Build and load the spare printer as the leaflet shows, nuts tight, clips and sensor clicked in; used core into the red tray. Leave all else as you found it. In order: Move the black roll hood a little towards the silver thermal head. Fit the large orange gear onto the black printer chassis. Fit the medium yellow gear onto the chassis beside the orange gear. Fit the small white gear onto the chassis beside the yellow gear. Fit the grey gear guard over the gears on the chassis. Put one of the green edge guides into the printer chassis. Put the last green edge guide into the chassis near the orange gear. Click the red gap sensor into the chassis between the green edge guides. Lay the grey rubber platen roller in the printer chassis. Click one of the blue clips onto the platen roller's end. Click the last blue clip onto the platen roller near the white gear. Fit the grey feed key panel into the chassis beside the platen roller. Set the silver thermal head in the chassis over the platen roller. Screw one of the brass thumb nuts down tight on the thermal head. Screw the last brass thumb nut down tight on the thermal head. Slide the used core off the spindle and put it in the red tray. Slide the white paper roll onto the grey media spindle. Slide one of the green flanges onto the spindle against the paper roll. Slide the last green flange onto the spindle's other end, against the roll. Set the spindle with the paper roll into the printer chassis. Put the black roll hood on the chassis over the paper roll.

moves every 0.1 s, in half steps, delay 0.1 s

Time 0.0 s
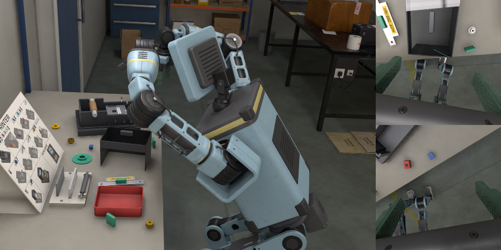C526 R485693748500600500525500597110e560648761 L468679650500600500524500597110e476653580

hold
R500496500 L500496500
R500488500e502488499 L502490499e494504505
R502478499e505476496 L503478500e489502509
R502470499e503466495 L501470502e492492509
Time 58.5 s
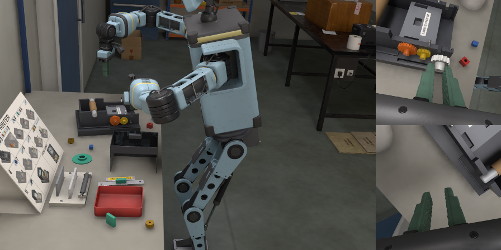C526 R415697768500600500478500402021e462635829 L455707700481571568596500526013e489655591

L499580514
L496576517
L496568520
L497556518
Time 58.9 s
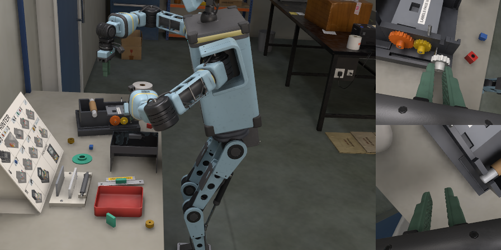C526 R415697768500600500478500402021e462635829 L454722702481571568597500526013e488664594

L498532513
L498512504
hold
hold
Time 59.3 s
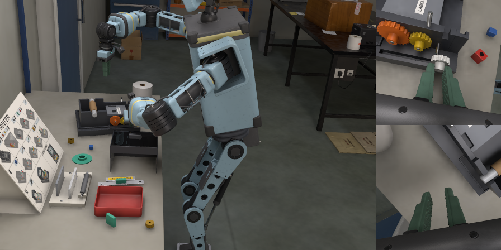C526 R415697768500600500478500402021e463635829 L454730705481571568596500526013e487669598

L494508502
L487514506499500498500
L489510509
L494502508
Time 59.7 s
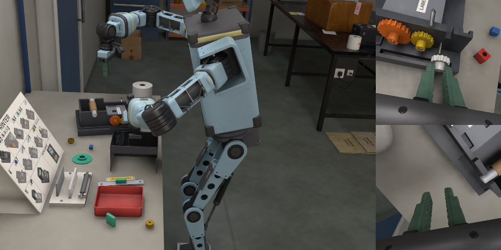C526 R415697768500600500478500402021e463635829 L453732706482571568597500526013e486670599

L497500508
L498500510
L498500510
L499500508
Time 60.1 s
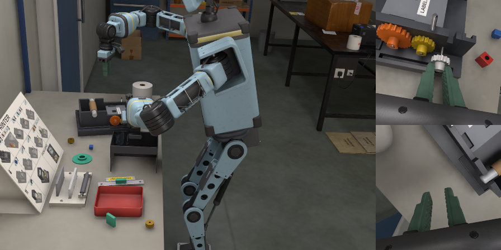C526 R415697768500600500478500402021e463635829 L451732707482571568596500526013e484670601

L498500504
hold
L500500500
hold
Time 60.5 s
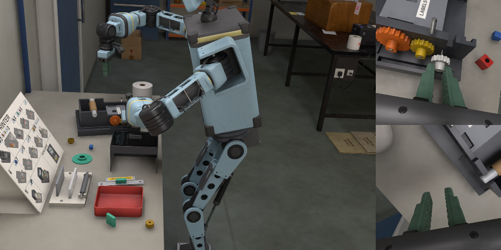C526 R415697768500600500478500402021e463635829 L451732709482571568597500526013e484671601

hold
L500500506
L498500513
L496500517497500500500
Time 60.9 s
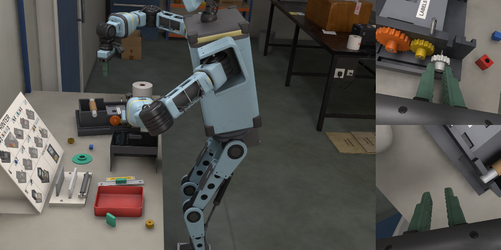C526 R415697768500600500478500402021e463635829 L451732709482571568596500526013e484671602

L496500514e485496513
L497500508e491494508
L500500503e497498503
hold
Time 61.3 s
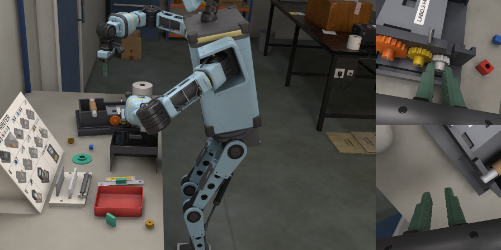C526 R415697768500600500478500402021e463635829 L450732712482572567596500526013e481671604

hold
L500498500500500500510
L500500500500500500508
hold
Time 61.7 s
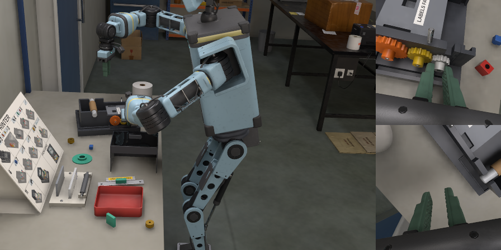C526 R415697768500600500478500402021e463635829 L450732712482572567596500526021e481671604

hold
L500496497
L504478480
L509454464
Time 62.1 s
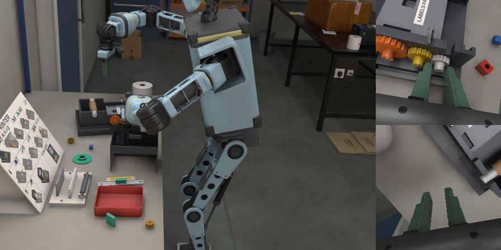C526 R415697768500600500478500402021e463635829 L450732712482572567596500526021e481671604

L506424464499494493500
L497404469497486484500
L482416455497468469500
L469442432495450454500
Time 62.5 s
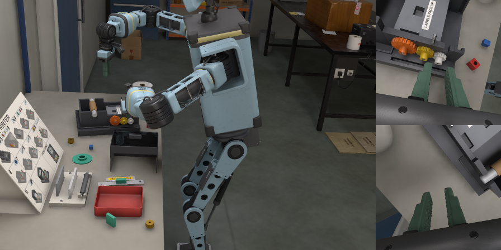C526 R415697768500600500478500402021e463635829 L451717704482573565595495531021e484661597

L458470410494440447500
L450488398493438448500e525464474
L448500392493436451500
L445502392491436455500
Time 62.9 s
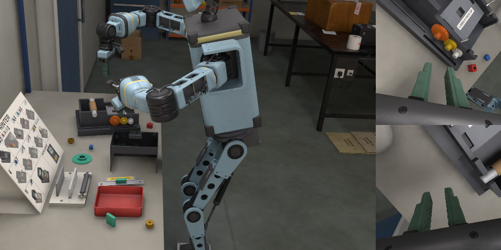C526 R415697768500600500478500402021e463635829 L443709686485582555567467567021e489652590

L446504391489434457500
L446502391489434459500
L446502391487432464500e502482496
L446502391487430466500e496480501
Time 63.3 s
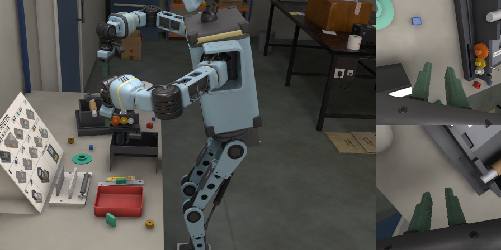C526 R415697768500600500478500402021e463635829 L431709662489590543514459590021e493649587

L448504392487430469500e491484505
L446502391487430472500
L446504391485428473500
L445502392485426476500
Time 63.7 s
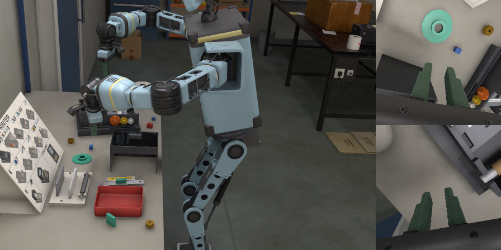C526 R415697768500600500478500402021e463635829 L420709638492595529457470585021e491646588

L446502391485426479500
L448504392482426482500e462490530
L449510397481424484500e456494538
L451516402481422487500e451502544
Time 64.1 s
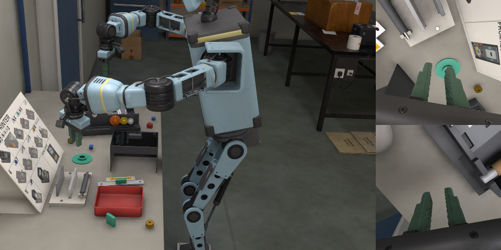C526 R415697768500600500478500402021e463635829 L408710615497599516414489550021e485644593

L461528420481428490500
L472534442482440494500
L484522469487464498500
L494510490
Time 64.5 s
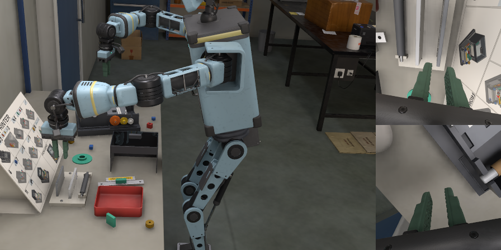C526 R415697768500600500478500402021e462635829 L400715597500600502400500499021e475646603

hold
hold
L504524499500500500505
L507548496
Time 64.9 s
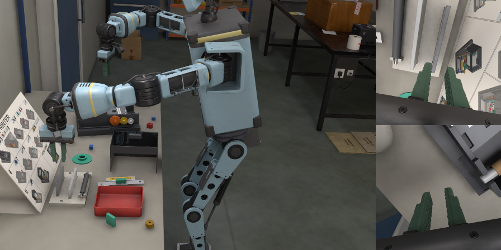C526 R415697768500600500478500402021e463635829 L399716596501600500400501494021e474647604

L507554496500502500500
L503544497500502503500
L502536499
L500530500
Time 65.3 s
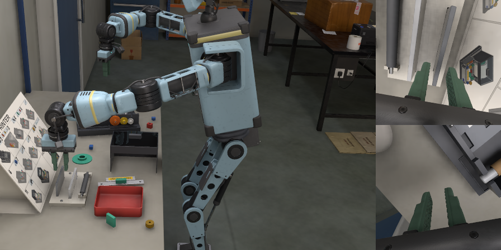C526 R415697768500600500478500402021e462635829 L400726595500600500400500494026e474652605

L498518501
hold
hold
hold
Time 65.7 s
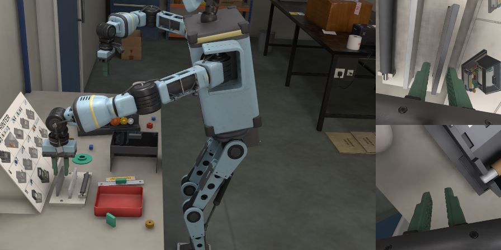C526 R415697768500600500478500402021e462635829 L400730595500600500400500494026e474655606

L503500500500500500474
hold
L500500500
hold
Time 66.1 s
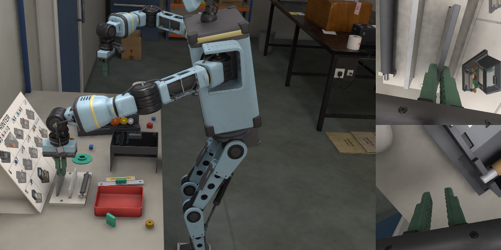C526 R415697768500600500478500402021e462635829 L401730595500600500400500494006e474655605

hold
hold
L500480500
L500446503
L508428522500508500500e518452472
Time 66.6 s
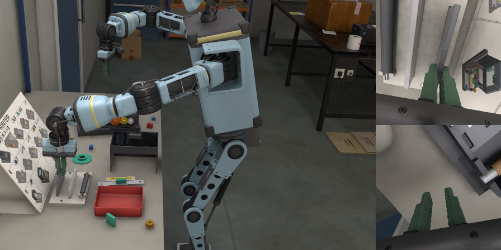C526 R415697768500600500478500402021e462635829 L401729595500600500400500495006e474654605

L525436555500520500500
L538454581500528497500
L544468594500532497500
L544476604500536500500
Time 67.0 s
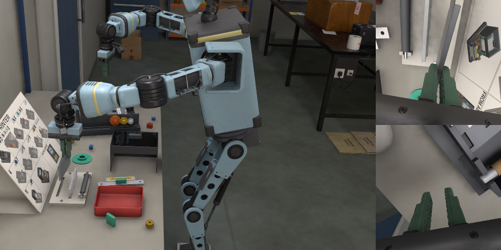C526 R415697768500600500478500402021e463635829 L405716606500600500400500507006e480645598

L547478607500538500500e509480489
L548480609502538499500e500480500
L548480609502536499500
L545478609500536497500
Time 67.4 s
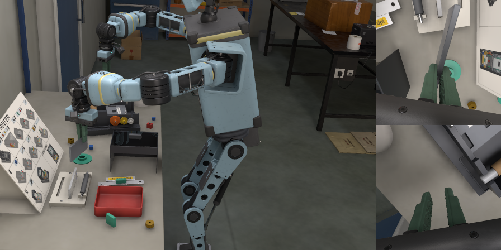C526 R415697768500600500478500402021e462635829 L415711629499600499406500534006e482641595

L547482607500538497500
L545478609500538500500e474486525
L547478607500538500500e469484532
L547480607500538497500e466486540
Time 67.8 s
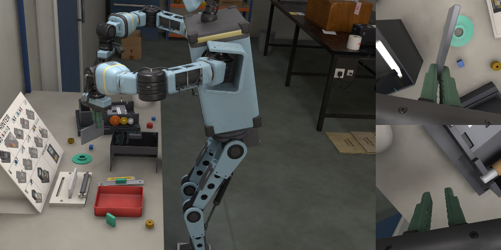C526 R415697768500600500478500402021e462635829 L426706655500600499421500562006e476638601

L547478607502536499500e462488548
L547478607500536500500e460488555
L547482607499536498500e458490562
L545478609500538500500e457488570
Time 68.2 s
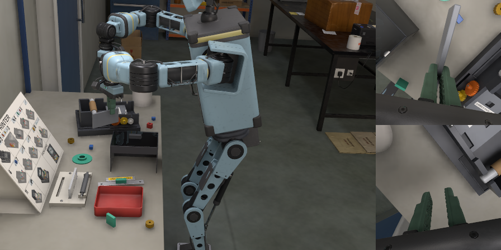C526 R415697768500600500478500402021e463635829 L435702676500600499439501579006e470636609

L547480607502538499500e460488576
L544488601502536499500
L538506591500530500500
L531530571500524500500
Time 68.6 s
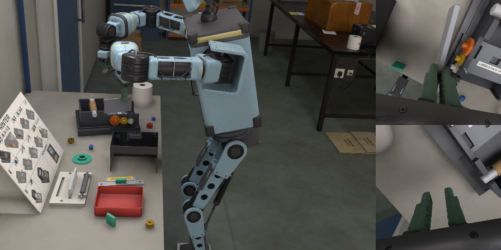C526 R415697768500600500478500402021e463635829 L445698699500600498463501593006e462633625

L517552538502514499500
L506562513
L501566502
L500562500e498530507
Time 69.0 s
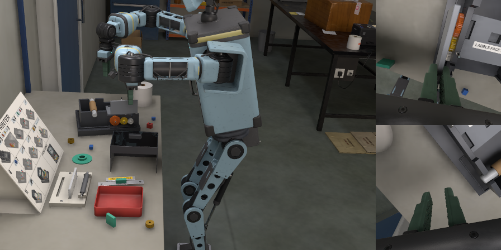C526 R415697768500600500478500402021e463635829 L450708709501600498474502597006e458640635

L500562500e499528508
L500550500
L500526500
L500508500
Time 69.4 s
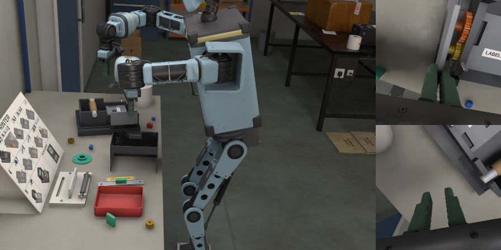C526 R415697768500600500478500402021e463634829 L450721709500600499474501596006e458646636

hold
hold
L500500503500500506500
L500500506501500510500
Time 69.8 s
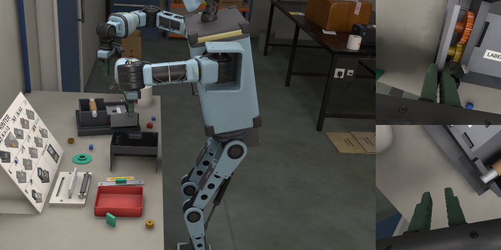C526 R415697768500600500478500402021e463635829 L450722709500600499474501596006e458647636

hold
L500504500500500503500
L500510500
L500512500
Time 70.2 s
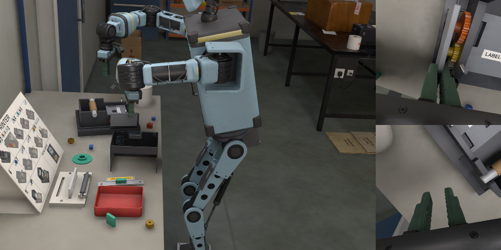C526 R415697768500600500478500402021e463635829 L450722709495600499474500596006e458647636

L501508502
L503502500
L500502500502500496500
L497506500502500493500
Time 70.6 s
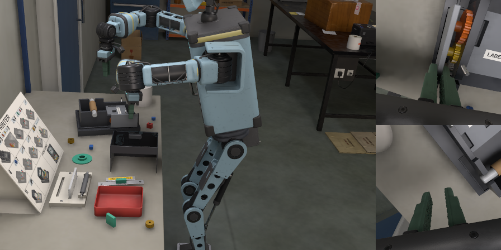C526 R415697768500600500478500402021e463635829 L450724710496600499474500596006e458648637

L497514500502500493500
L499518498
L500512500
hold
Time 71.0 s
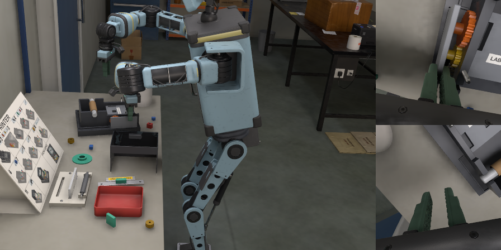C526 R415697768500600500478500402021e463635829 L449727709500600500474500596006e458650636

L500500500
hold
R500500500500500500506 L500500500500500500510
L500500500500500500509
hold
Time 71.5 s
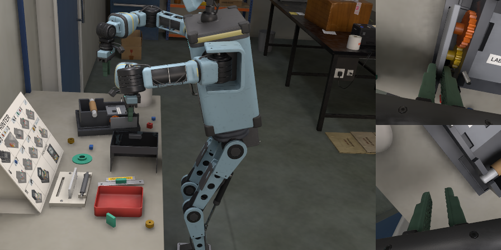C526 R415697768500600500478500402027e463635829 L449727709500600500474500596015e458650636

hold
R503502495500502500500 L500494500
R521510472497510500500 L500468500
R540518445496520498500 L500438497e498460494
R559522424495528497500 L501414492499504498500e500444487
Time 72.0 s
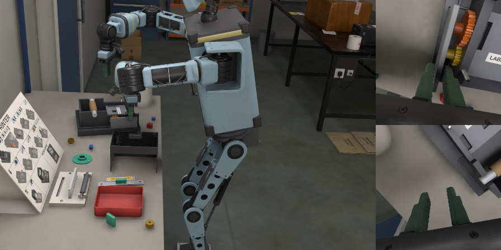C526 R417698766500600499475499403027e462635828 L449724709500600500474500596015e458649636

R567526412493532498500 L499408477496510495500
R568528408492534497500 L499422446494516492500
R567528406492536497500e476514457 L500446413494518490500
R567528406493536495500e476514450 L500470392494518490500
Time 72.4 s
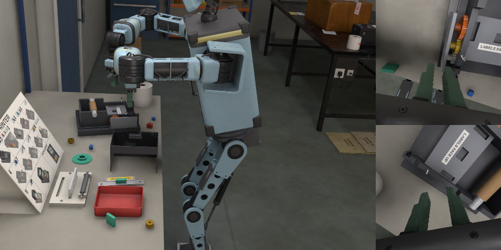C526 R430703748501600494454495411027e458638822 L449706704502600497480503598015e459638630

R568528408492536494500e476518444 L499486385495518491500
R570528409492534494500 L498496384495518491500
R568528410492534494500 L499500385495518491500
R568526408494534492500 L499500385495518491500e556496426
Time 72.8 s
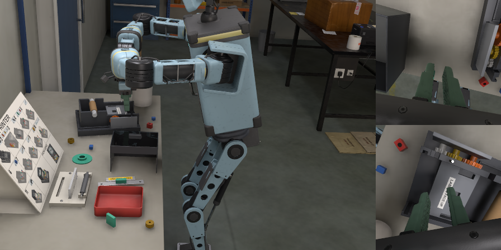C526 R445710728503599488432493427027e453642810 L449702679508599493494507600015e469635612

R567528406494536492500 L498500384494516490500e556494434
R568528408494536492500 L498498384497516490500e559498439
R567528409494534492500 L498500384497516490500e558500445
R567526409494534492500 L499498385497518490500
